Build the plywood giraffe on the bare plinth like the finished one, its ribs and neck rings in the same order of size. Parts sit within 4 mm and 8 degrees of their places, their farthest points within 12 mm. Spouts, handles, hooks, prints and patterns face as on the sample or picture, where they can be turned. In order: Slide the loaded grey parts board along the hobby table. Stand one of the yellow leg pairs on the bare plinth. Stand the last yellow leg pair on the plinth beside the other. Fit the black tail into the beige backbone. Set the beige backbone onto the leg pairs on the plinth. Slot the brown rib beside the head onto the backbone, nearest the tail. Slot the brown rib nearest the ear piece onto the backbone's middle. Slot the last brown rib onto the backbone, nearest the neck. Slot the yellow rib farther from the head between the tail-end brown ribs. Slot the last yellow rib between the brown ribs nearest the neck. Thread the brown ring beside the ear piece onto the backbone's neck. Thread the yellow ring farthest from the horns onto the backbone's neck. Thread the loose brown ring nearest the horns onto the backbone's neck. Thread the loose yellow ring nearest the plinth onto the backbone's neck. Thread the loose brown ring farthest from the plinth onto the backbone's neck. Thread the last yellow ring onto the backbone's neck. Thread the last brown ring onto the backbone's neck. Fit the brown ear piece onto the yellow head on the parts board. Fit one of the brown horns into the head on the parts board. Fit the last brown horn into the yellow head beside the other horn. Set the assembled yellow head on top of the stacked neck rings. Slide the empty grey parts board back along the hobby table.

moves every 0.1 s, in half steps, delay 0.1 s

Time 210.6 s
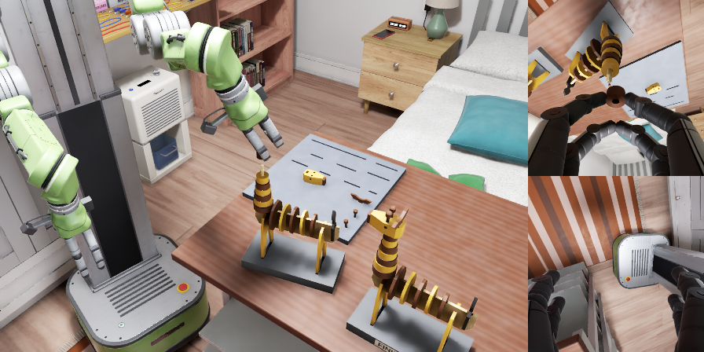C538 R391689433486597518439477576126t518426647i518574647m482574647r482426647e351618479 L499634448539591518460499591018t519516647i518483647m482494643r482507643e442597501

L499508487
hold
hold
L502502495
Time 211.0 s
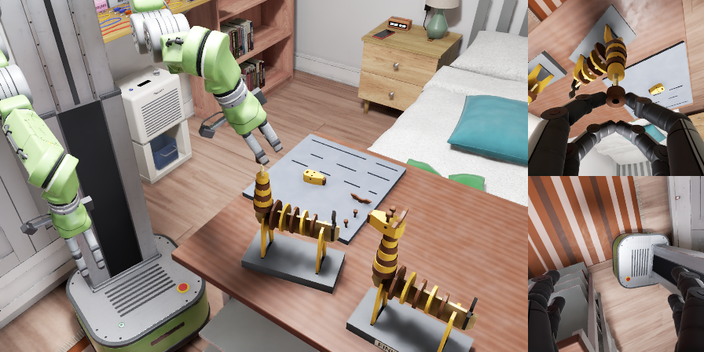C538 R391689433486597518439477576126t518426647i518574647m482574647r482426647e351618479 L499635446539591517461499592018t519516647i518483647m482494643r482507643e442598499

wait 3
L502506492
hold
L502504495
hold
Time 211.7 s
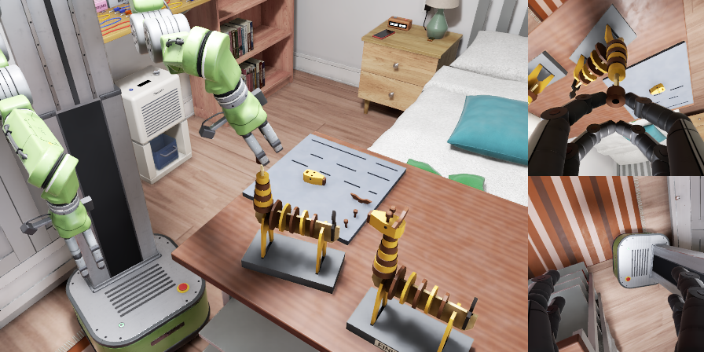C538 R391689433486597518439477576126t518426647i518574647m482574647r482426647e351618479 L499635446539591517461499592018t519516647i518483647m482494643r482507643e443598499

hold
L503510496498500501500i501516494
L503518496i501516494
L503522496i501516494
L502524495499500498500i501516494
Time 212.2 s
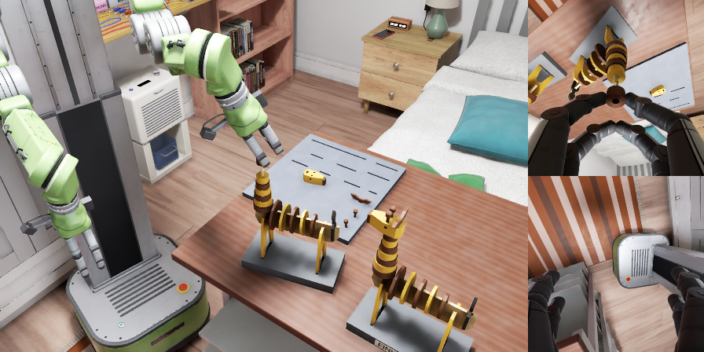C538 R391689433486597518439477576126t518426647i518574647m482574647r482426647e351618479 L499637446538591516461500592018t519516647i518483647m482494643r482507643e443599500

L502532495i501516494
L500538496t500492498i501512496m500503499r500497499
L501530493t500497500i500504499m500501500r500499500
L501520493t500501500i500499500m500499500r500501500
